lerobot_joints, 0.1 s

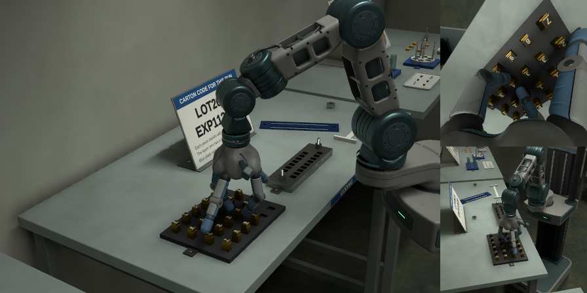R joints -15 7 12 113 0 55 48, 562 90 941, 0 0 -100, 77 -64 0, 22, tips 0 -21 157, 124 0 138, 0 20 157, -124 0 138. Torso joints 578. Base. Camera 706 1186 1604, -9 -90 -42, -99 11 -3
{"j1.pos": -14.9, "j2.pos": 7.0, "j3.pos": 12.3, "j4.pos": 113.0, "j5.pos": 0.1, "j6.pos": 54.9, "j7.pos": 47.6, "grip.pos": 14, "thumb_x.pos": 0.0, "thumb_y.pos": -20.7, "thumb_z.pos": 157.4, "index_x.pos": 123.8, "index_y.pos": 0.0, "index_z.pos": 138.4, "middle_x.pos": 0.0, "middle_y.pos": 20.3, "middle_z.pos": 157.5, "ring_x.pos": -123.7, "ring_y.pos": 0.0, "ring_z.pos": 138.4, "t1.pos": 578.2, "forward.pos": 0.0, "left.pos": 0.0, "turn_left.pos": 0.0}

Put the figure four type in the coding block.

{"j1.pos": -14.9, "j2.pos": 7.0, "j3.pos": 12.8, "j4.pos": 113.7, "j5.pos": 0.1, "j6.pos": 53.5, "j7.pos": 47.6, "grip.pos": 14, "thumb_x.pos": 0.0, "thumb_y.pos": -20.8, "thumb_z.pos": 156.8, "index_x.pos": 124.2, "index_y.pos": 0.0, "index_z.pos": 138.1, "middle_x.pos": 0.0, "middle_y.pos": 20.7, "middle_z.pos": 157.1, "ring_x.pos": -124.2, "ring_y.pos": 0.0, "ring_z.pos": 138.1, "t1.pos": 578.2, "forward.pos": 0.0, "left.pos": 0.0, "turn_left.pos": 0.0}
